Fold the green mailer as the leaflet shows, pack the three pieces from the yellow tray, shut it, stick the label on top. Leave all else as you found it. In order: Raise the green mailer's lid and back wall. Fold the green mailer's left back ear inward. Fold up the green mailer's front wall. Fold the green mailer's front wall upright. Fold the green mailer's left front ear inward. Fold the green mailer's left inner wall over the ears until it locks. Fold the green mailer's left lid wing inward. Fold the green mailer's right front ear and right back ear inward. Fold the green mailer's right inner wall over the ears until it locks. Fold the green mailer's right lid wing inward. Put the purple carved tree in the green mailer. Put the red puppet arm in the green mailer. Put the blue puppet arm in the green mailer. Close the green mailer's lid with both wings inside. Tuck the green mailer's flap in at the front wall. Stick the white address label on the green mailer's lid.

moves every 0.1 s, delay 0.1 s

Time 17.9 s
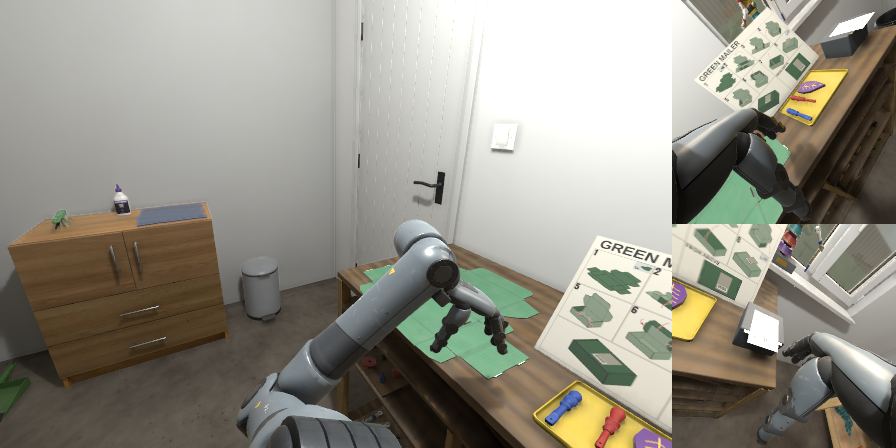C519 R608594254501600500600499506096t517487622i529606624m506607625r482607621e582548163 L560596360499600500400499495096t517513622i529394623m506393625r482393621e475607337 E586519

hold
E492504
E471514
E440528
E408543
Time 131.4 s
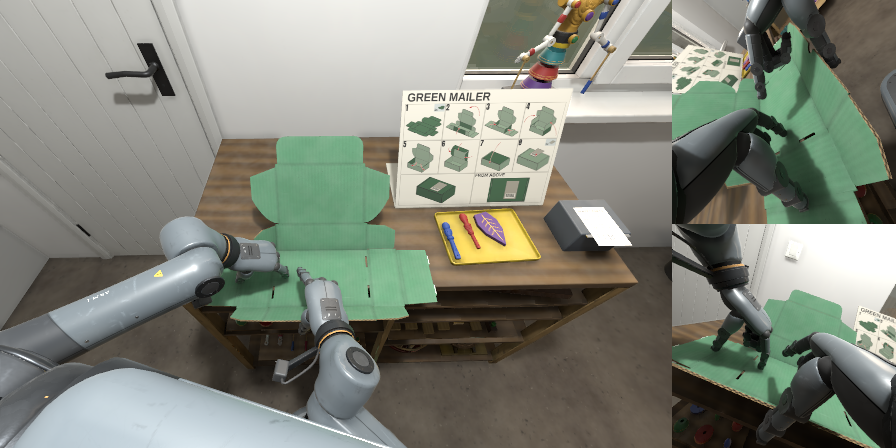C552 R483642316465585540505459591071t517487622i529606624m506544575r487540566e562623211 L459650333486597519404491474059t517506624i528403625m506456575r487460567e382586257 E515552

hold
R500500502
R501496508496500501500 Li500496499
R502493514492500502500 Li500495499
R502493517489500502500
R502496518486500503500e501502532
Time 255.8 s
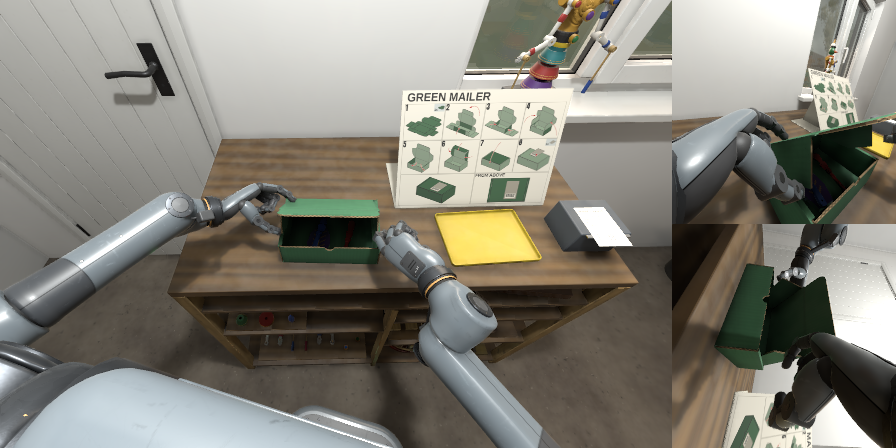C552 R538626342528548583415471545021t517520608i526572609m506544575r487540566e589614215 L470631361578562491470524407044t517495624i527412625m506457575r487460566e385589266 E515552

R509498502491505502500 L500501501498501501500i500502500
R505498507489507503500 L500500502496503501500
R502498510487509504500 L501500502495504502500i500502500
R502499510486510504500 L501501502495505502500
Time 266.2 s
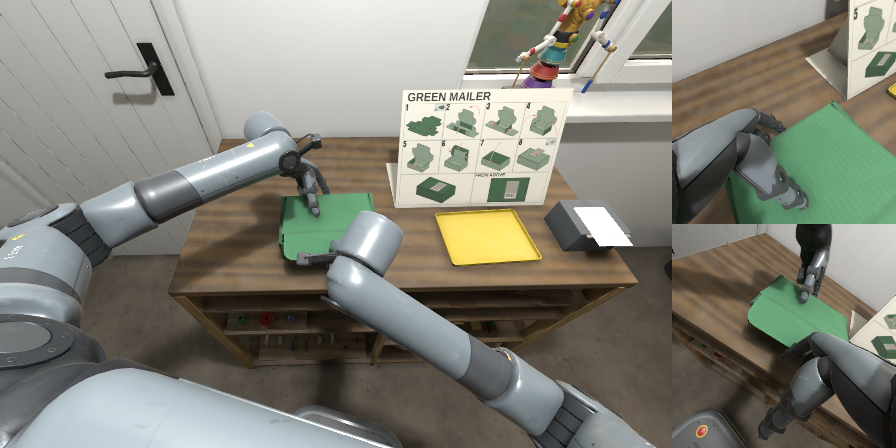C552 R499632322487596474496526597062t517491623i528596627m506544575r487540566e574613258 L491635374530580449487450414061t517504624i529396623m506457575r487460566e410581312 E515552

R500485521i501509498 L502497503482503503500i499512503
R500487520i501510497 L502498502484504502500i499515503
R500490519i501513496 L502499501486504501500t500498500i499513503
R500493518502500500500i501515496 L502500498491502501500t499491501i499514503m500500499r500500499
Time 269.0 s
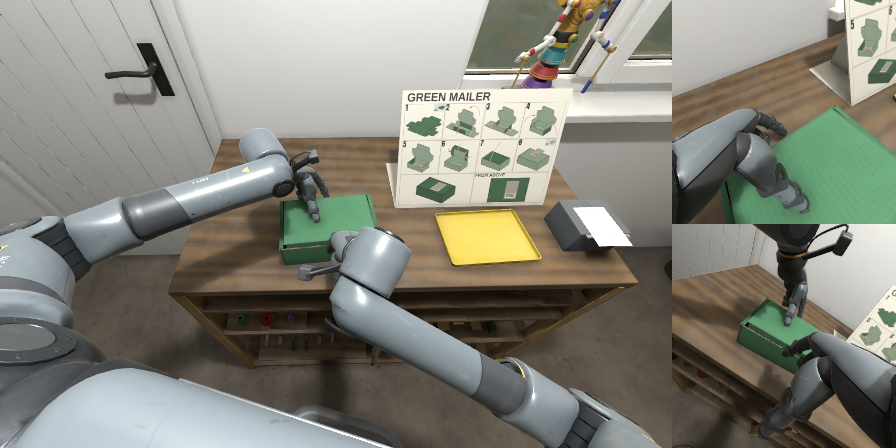C552 R500627322486599491495509600066t517491623i529603624m506544575r487540566e577613255 L491638373538588472489474404061t517507624i528402625m506456575r487460567e401583303 E515552

R500490498 L500504498506500498500
hold
R500500500499500500500
R500500500 Lt500498501
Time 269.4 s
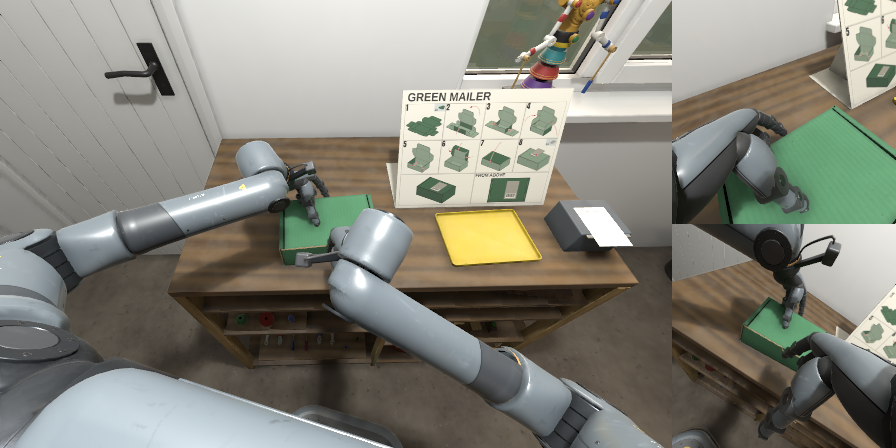C552 R500624322487598486495514599065t517491623i529602625m506544575r487540566e575613257 L491639373539589476488479403061t517507623i528402625m506456575r487460567e400584301 E515552

Lt500498501
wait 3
R501500501
Lt499498501
hold
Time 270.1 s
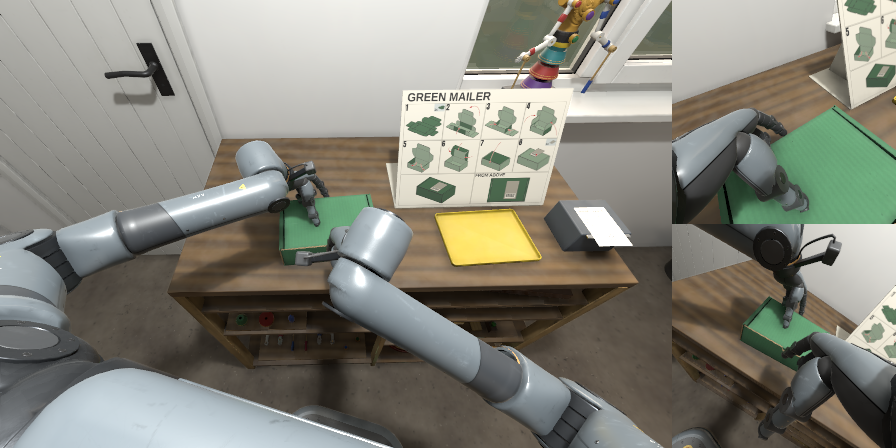C552 R500624322487598486495514599065t517491623i529602625m506544575r487540566e575613257 L491639373539589476488479403060t517506623i528402625m506456575r487460567e400584301 E515552

hold
hold
Rm500500501 Lt500498500
Rt500499500i500501500m500501512r500499505
Rt500498499i500502499m500510531r500503526
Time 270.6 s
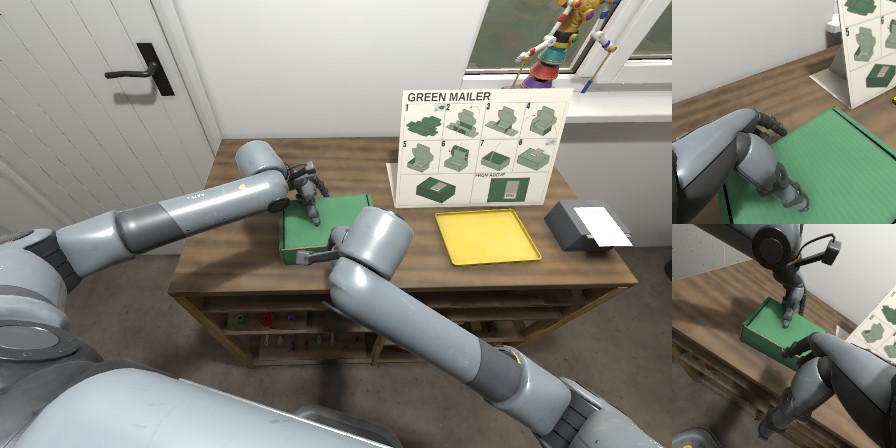C552 R500624322487598486495514599065t517491623i529602625m506544576r487540567e575613257 L491639373539589476488479403060t517506624i528402625m506456575r487460567e400584301 E515552

Rt500497499i500503499m500538545r498529550
Ri500504499m500559535r496557547
Rm500551516r495556525
Rt500499500m500525501r497533505
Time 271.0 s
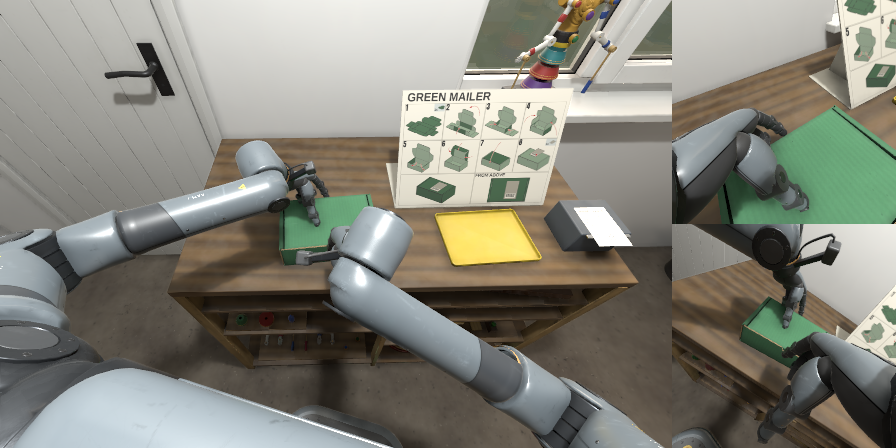C552 R500624322487598486495514599086t517488622i529604624m506579623r486567618e575613257 L491639373539589476488479403060t517506624i528402625m506456575r487460567e400584301 E515552

Rm500509499r499516498
Rr499509498 Lt499497500
R505499503501500500500t500505502i499495501m500495500r500497499 L500499501499499501500t499500500i500498500
R513496509503499499500t500510502i499489501m500489500r501490499 L499496503497498501500
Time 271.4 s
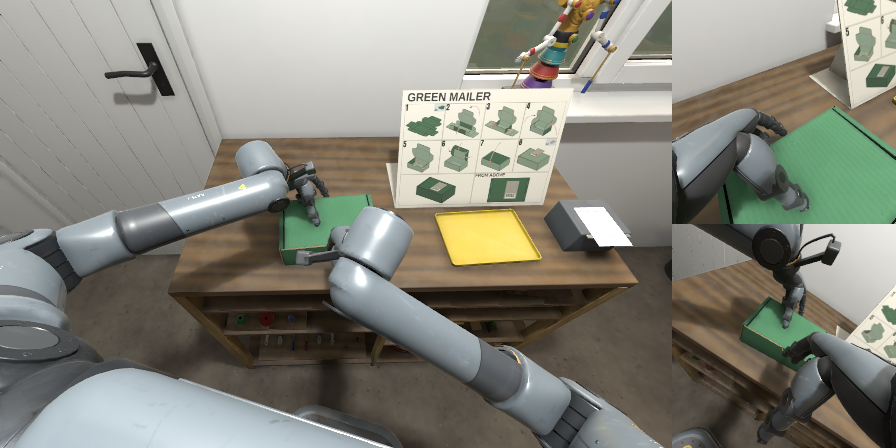C552 R500624322487598486495514599096t516488622i529604624m506606625r482605621e576613257 L491639373539589476488479403060t517506623i528402625m506456575r487460567e400584301 E515552

R523494515504498498500t500511501i499490500m500489500r501489500 L499494506496498501500
R531492521506498498500t500511501i499493499m500488500r501489500 L499493506495499502500t500501500
R537491524508498499500t500507500i499493499m500488500r501488500 L498492504495500502500t501502500
R542490525509498499500i499490500m500488500r501489500 L496491503495501502500
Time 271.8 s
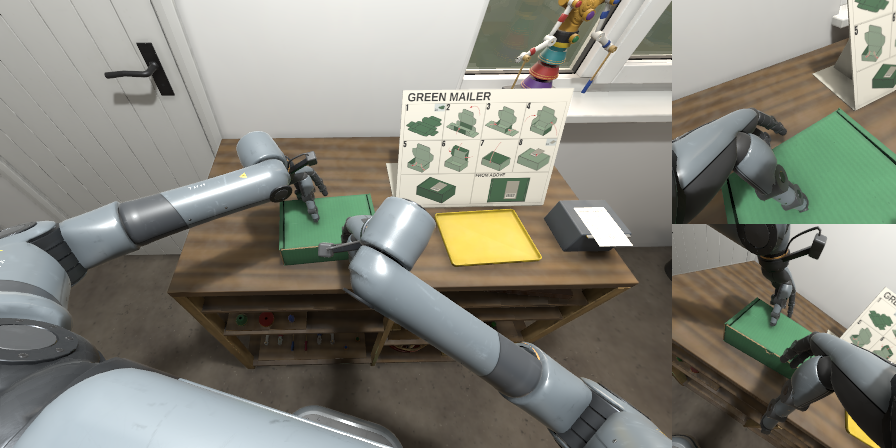C552 R511621329490599493493506600072t517502626i528591625m506591625r484590621e584610255 L490637375537588471491472404062t516506623i528400625m506456575r487460567e402582304 E515552

R545491524510498498500t500503498i499490500m500488500r501488500 L493490502496503502500
R547494521512499498500t500508500i499489500m500488500r501488500 L491489501497505502500
R549496519514500499500t500511500i499489500m500489500r501493500 L490488500497506503500
R550497518514501499500t500511500i499495500m500494500r500495500 L490488500497506503500
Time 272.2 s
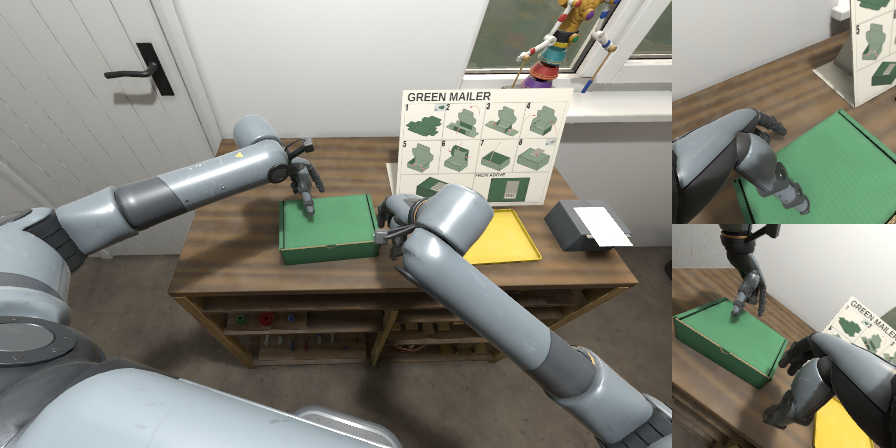C552 R532618340492599509491490599051t517508624i526577625m506575625r485574621e596606246 L486632375533587464487466407063t517508623i528400625m506456575r487460567e401578306 E515552

R550497518514501499500t500510500i499495500m500497500r500497500e523491472 L490488500497506502500
R550497518514501499500i500498500 L489489499498507502500
R551498517514501499500t501508499i499491499m500496499 L489490498498508503500
R551499514514501499500t500502500i500498500m500499500 L490489499498508503500
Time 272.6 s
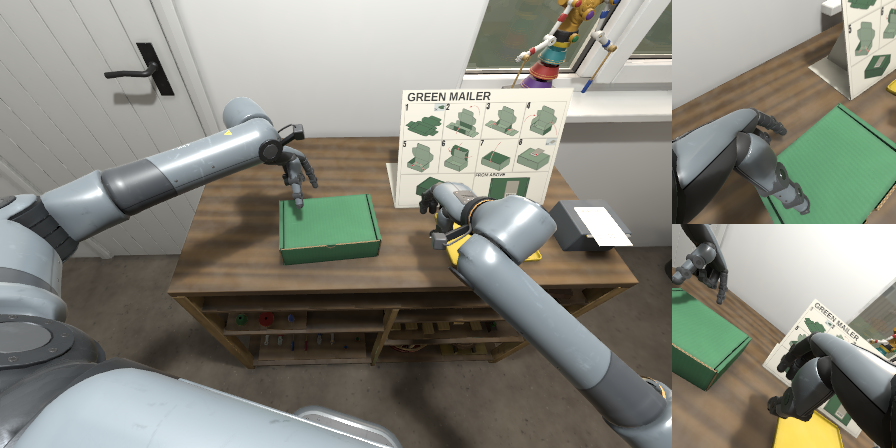C552 R554616348494595530491469595035t517519624i526571625m506570625r485571621e604602234 L482627375525587458479462410063t517508623i528400625m506456575r487460567e400574307 E515552

R552502509514501499500t500504499i500498499m500499499 L490489499499507502500
R552504503514501499500t500502500i500503500m500501500 L491492497499507501500
R552506497514501500500m500501500 L491493497499508500500
R552508492513502500500 L491493498500508500500e496492499
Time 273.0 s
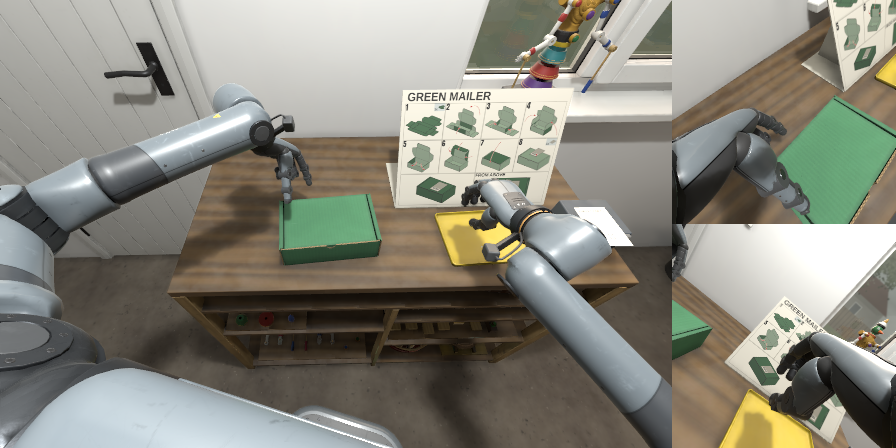C552 R577617352496587549492450586029t517524623i526569624m506569624r485570621e607600219 L477623374518587454470460413063t517508623i528400625m506456575r487460567e399571307 E515552

R551510489511502500500 L491494497500507500500e495492498
R550511486511502501500 L492495497501507500500e496494498
R549512485511502501500 L493497497502508499500
R549512484511502501500 L494498496501508499500
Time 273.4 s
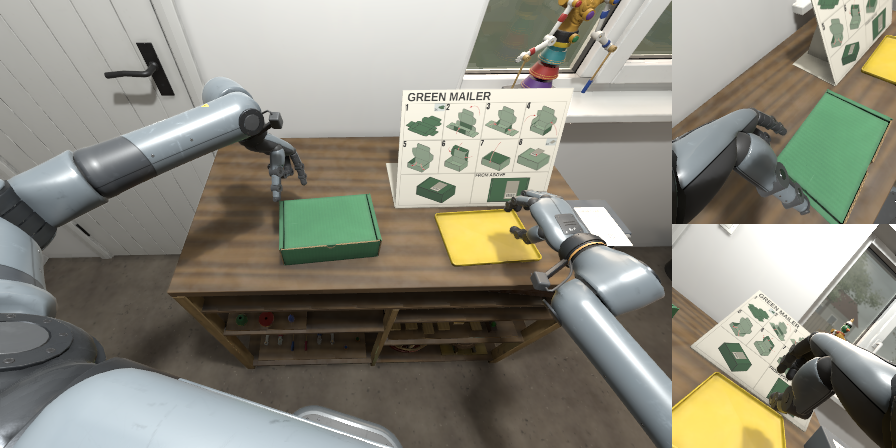C552 R600621347497577564495436577029t517524623i526570625m506570624r485570621e605600207 L473621373513587453460461417063t517508623i528400625m506456575r487460567e397568306 E515552

R550511485511501501500 L493498496501507499500
R550511485511501501500 L493498497502507498500
R550512485511502500500 L494498497502508498500
R549511485511502500500 L494497497501508499500
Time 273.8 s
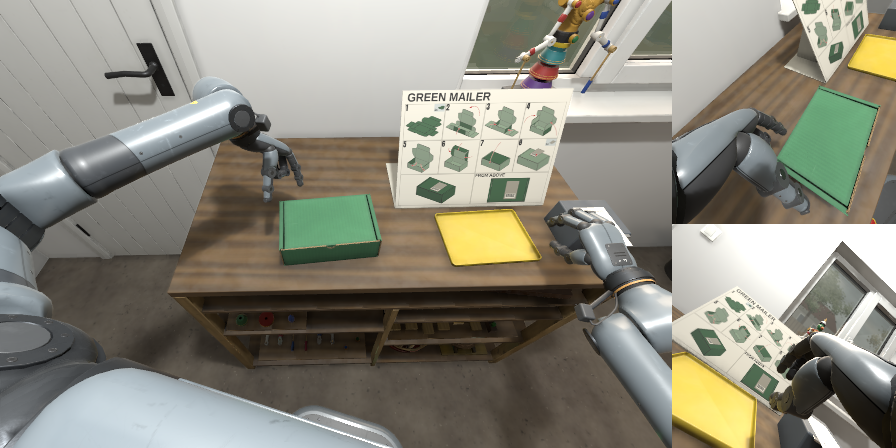C552 R622626340497565576497424565029t517524623i526570625m506570624r485570621e605599203 L470620372510588454449465421063t517508623i528400625m506456575r487460567e395567305 E515552

R549511485510502501500 L494498497501507499500
R549511485510502501500 L494498498501507498500
R547511486510502500500 L495498498501507498500
R542510488510502500500 L495498498501506499500
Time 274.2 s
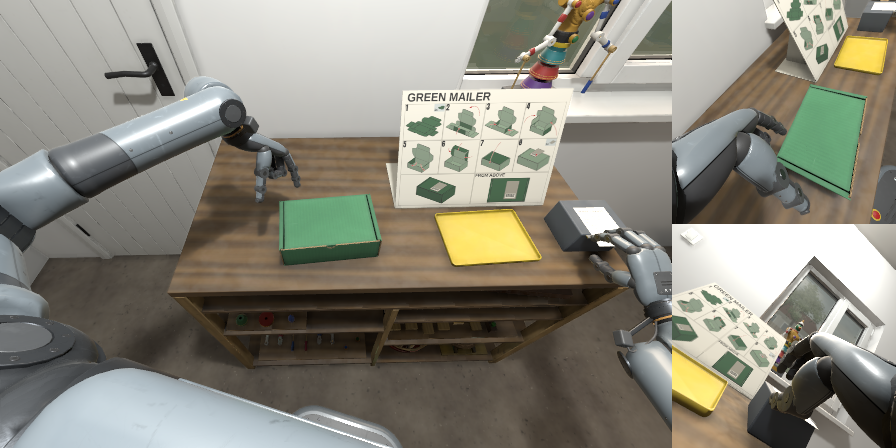C552 R643630333499552585499415552029t517524623i526570625m506570624r485570621e607598208 L467619371507589455440467427063t517508623i528400625m506456575r487460567e394567304 E515552

R535508490508501501500 L495498498501505499500
R526506492505501500500 L496498498501505499500
R516503494503501500500 L497499498
R506502497 L498500499500502500500
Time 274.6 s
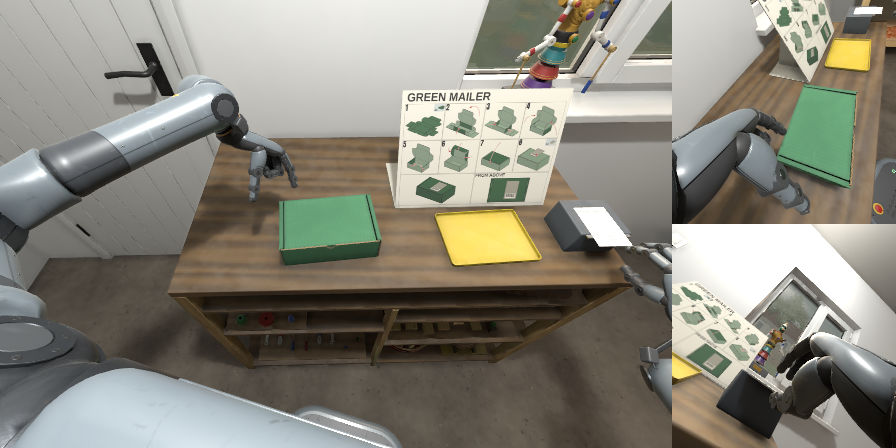C552 R657633329501543590500410543029t517524623i526570625m506570624r485570621e607599216 L465618370505590456434470432063t517508623i528400625m506456575r487460567e393566303 E515552

R501500500 L499500500500501500500
L500500500
hold
R500502505
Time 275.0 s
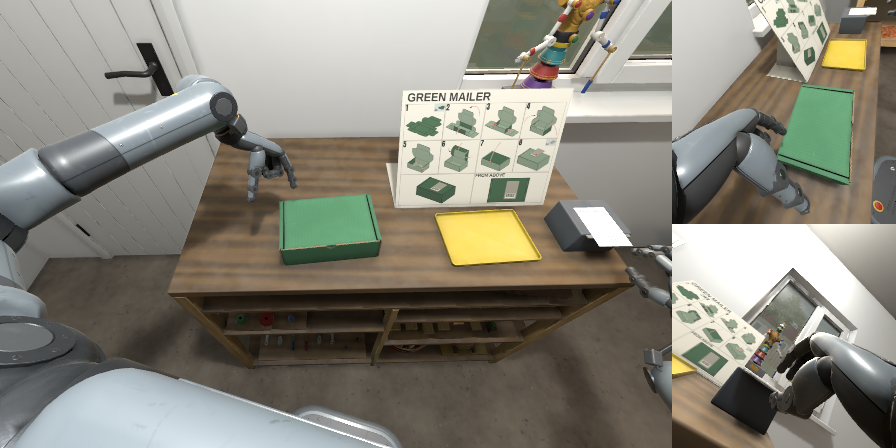C552 R658633329500542591500409542029t517524623i526570625m506570624r485570621e608599216 L465618370504590456433470432063t517508623i528400625m506456575r487460567e393566303 E515552

R500504515
R500505522
R500505524
R500503522500501500500
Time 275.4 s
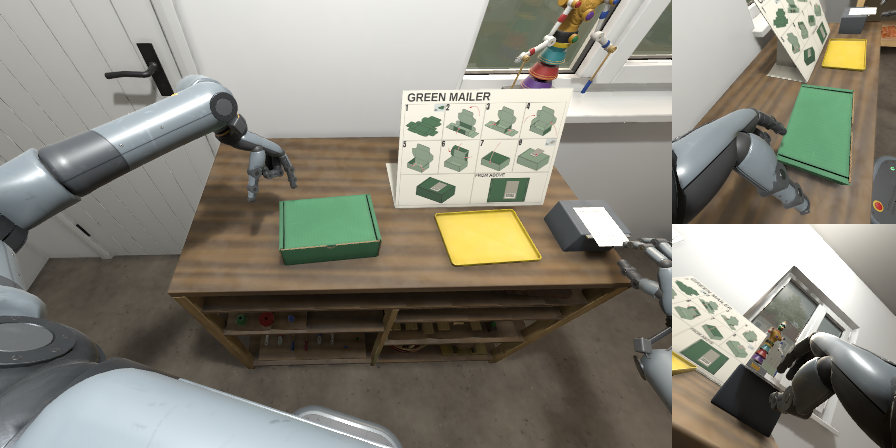C552 R658635337500542591500409542029t517524623i526570625m506570624r485570621e607600226 L465619369504590456433470432063t517508623i528400625m506456575r487460567e393566303 E515552

R499501518
R500500512
hold
hold
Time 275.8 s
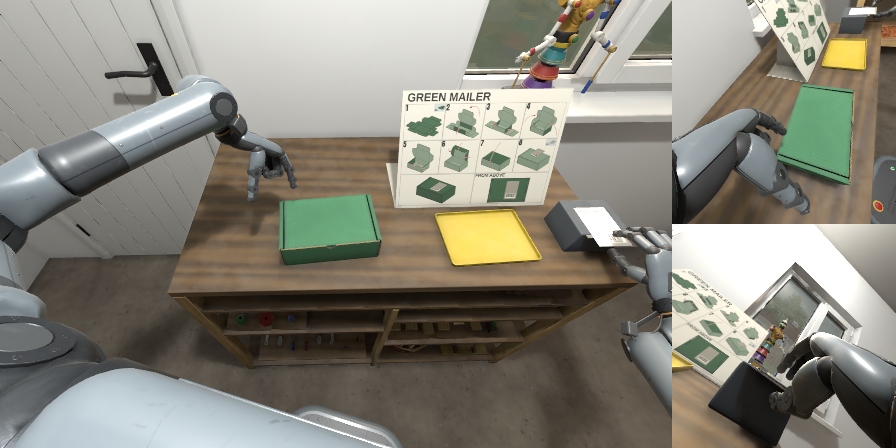C552 R658636343501542591500409542029t517524623i526570625m506570624r485570621e606600232 L465619370504590456433470432063t517508623i528400625m506456575r487460567e393566303 E515552

hold
hold
hold
Rt500502500i500497500m500498500r500497500
Rt500504500i500495500m500496500r500495500
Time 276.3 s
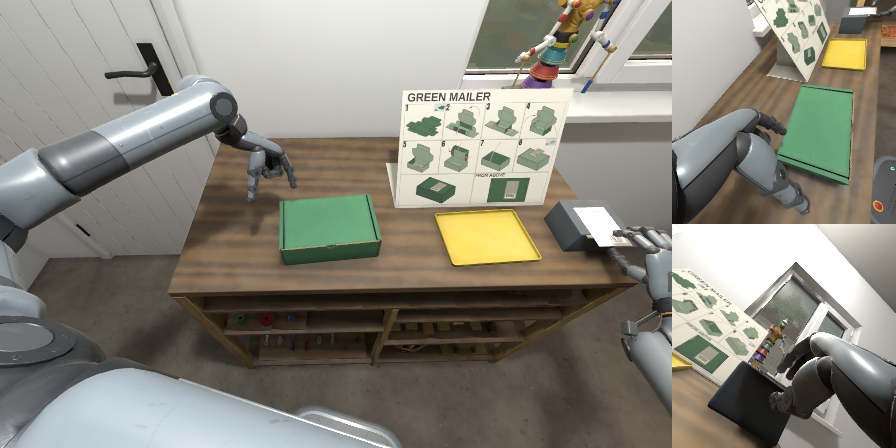C552 R658636343501542591500409542029t517524623i526570625m506570624r485570621e606600232 L465618370504590456433470432063t517508623i528400625m506456575r487460567e393566303 E515552

Rt500504500i500495500m500496500r500494500
Rt499504500i500495500m500496500r500494500
Rt499503500i500495500m500496500r500494500
Rt500504500i500495500m500495500r500494500
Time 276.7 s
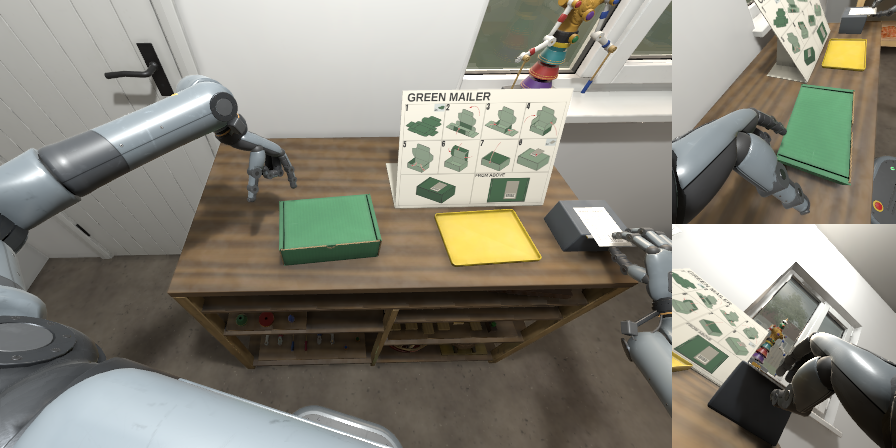C552 R658636343501542591500409542017t517529623i525563625m506564624r486562621e606600232 L465618370504590456433470432063t517508623i528400625m506456575r487460567e393566303 E515552

Rt500504500i500495500m500495500r501494500
Rt500504500i499495500m500495500r501494500
Rt500504500i499494500m500495500r501494500
Rt500504500i499494500m500495500r500495500
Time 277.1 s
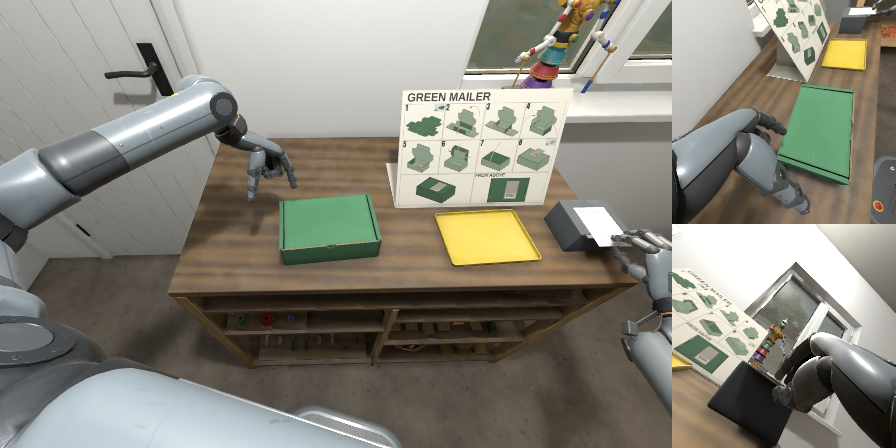C552 R658636343501542591500409542006t517534623i524556625m506558624r487555621e606600232 L465618370504590456433470432063t517508623i528400625m506456575r487460567e393566303 E515552

Rt500504500i500495500m500495500
Rt500504500i500498499m500495500
Rt500501500i500497499m500500499r500498499
Rt501506498i500495498m500499499r500495499
Rt501510496i499492497m500498498
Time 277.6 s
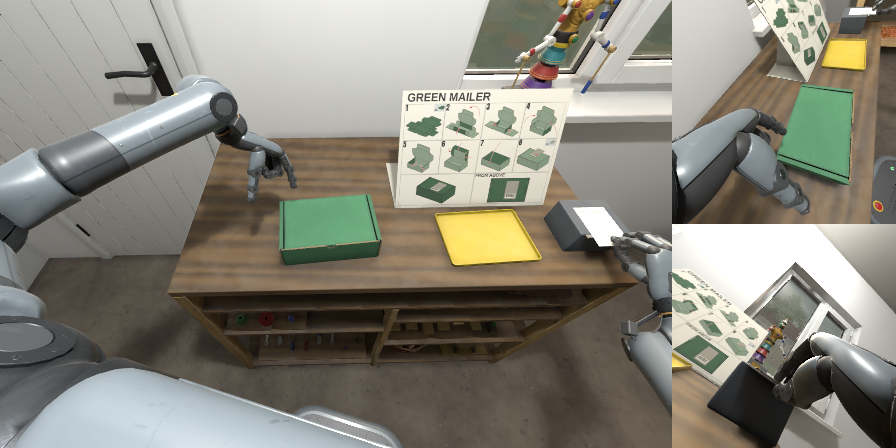C552 R658636343501542591500409542001t517536624i524554625m506554624r487552621e606600232 L465618370504590456433470432063t517508623i528400625m506456575r487460567e393566303 E515552

Rt501513495i499491496m500497498r500498499
Ri499491497m500497499r500497499
hold
R500501500r500497499e504496498
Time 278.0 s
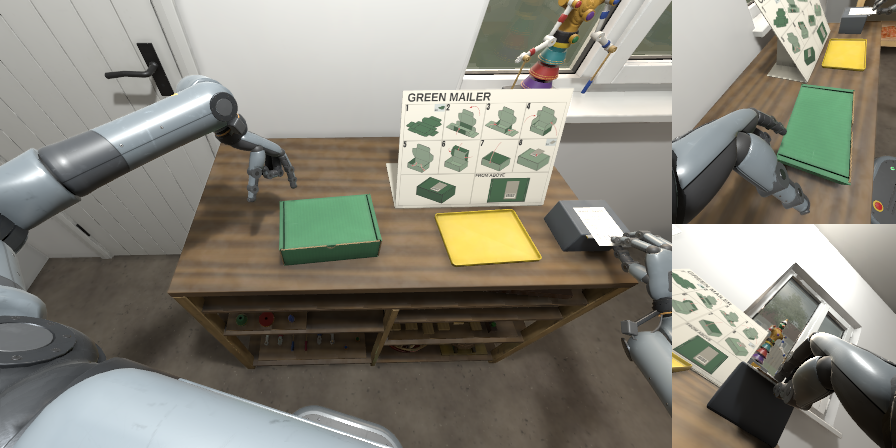C552 R659635343501542591500409542000t517538623i524553625m506553624r487551622e606600232 L465619370504590456433470432063t517508623i528400625m506456575r487460567e393566303 E515552

Rr500497498e509491497
Re511488497
Re511487499
Rr500498499e510487500
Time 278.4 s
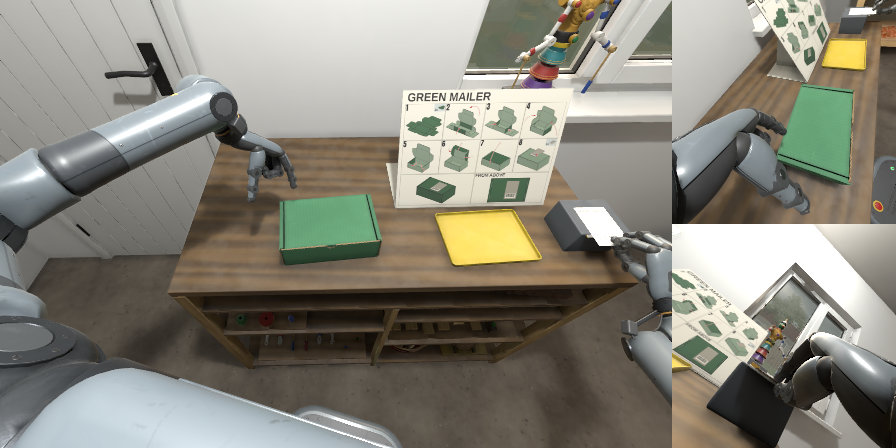C552 R658635343501542591500409542000t517538623i524552625m506553624r487550621e611596231 L465618370504590456433470432063t517508623i528400625m506456575r487460567e393566303 E515552

Re510486501
R500496499
R500488498e511486489
R500481495
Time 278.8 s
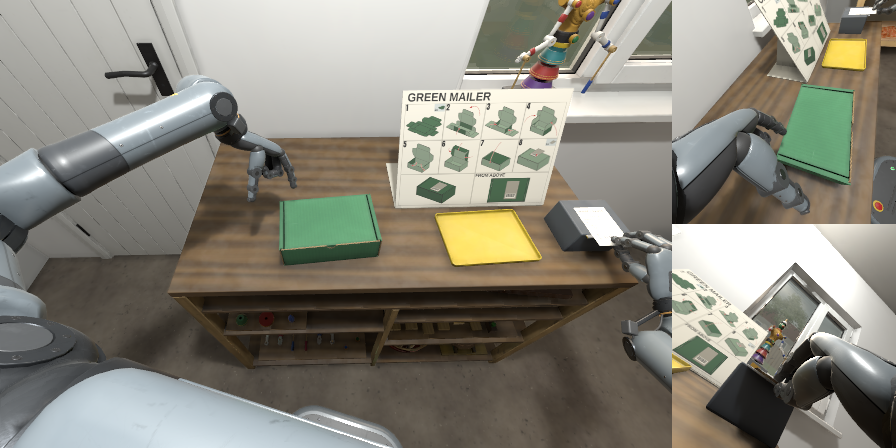C552 R658634342501542591501409542000t516539623i524552625m506553624r487551621e615590229 L465619369504590456433470432063t517508623i528400625m506456575r487460567e393566303 E515552

R500475493500499500500
R500472492t502506499i500494498
R500467490t502503500i500495498
R493466490
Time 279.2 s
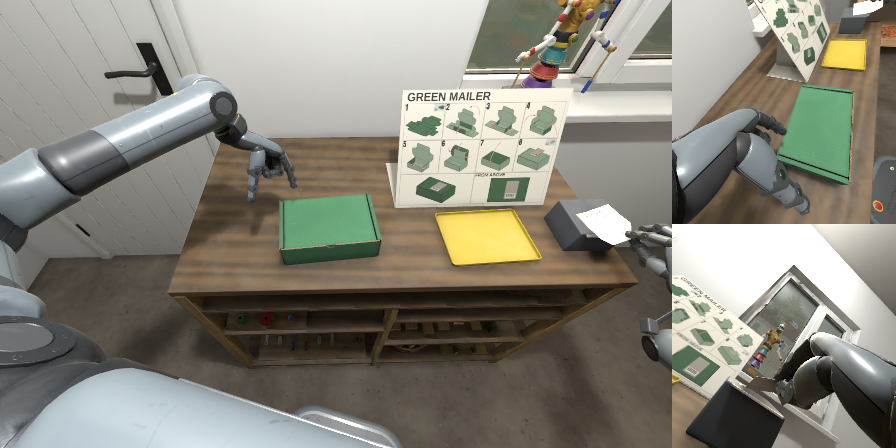C552 R658623339501542591501409542000t516541622i524551625m506553624r487549620e619582219 L465618370504590456433470432063t517508623i528400625m506456575r487460567e393566303 E515552

R480469492
R467478497
R456490503e497499480
R449498507e494508485
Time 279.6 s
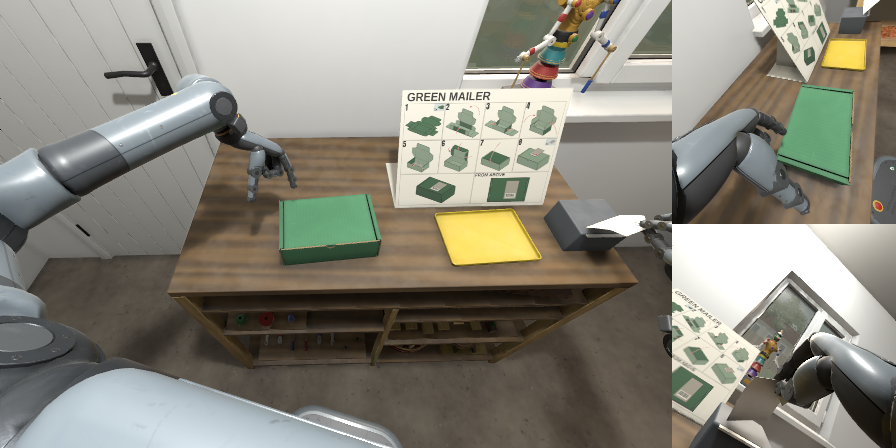C552 R648612337501542591500409542000t516540623i524551625m506553624r487549620e619577208 L465618370504590456433470432063t517508623i528400625m506456575r487460567e393566303 E515552

R447501508t502505499i499494498m500497499
R448501507
R448501506
R448501507
